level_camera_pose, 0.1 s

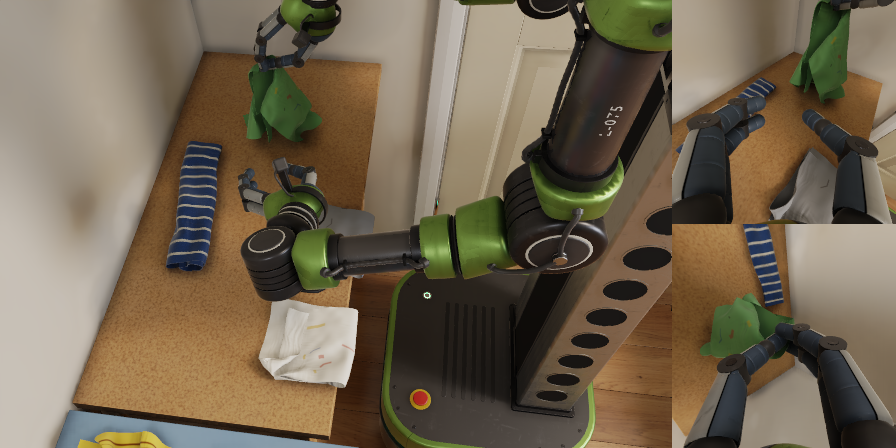R -135 716 824, -66 75 -4, -75 -65 11, 0, tips 0 -5 146, 12 0 144, -12 6 148. L -130 797 648, -42 37 83, 90 4 44, 40, tips 0 29 146, 12 -28 146, -12 -28 147. Base. Camera 1697, -2 82 57, 100 3 0
R466679456434575496425435511000t500500500i500500500m500500500 L468699412458537583590504544040t500500500i500500500m500500500 B500500500

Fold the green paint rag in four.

R466679456434575495425434511000t500522487i500489494m500479489 Lm500499500
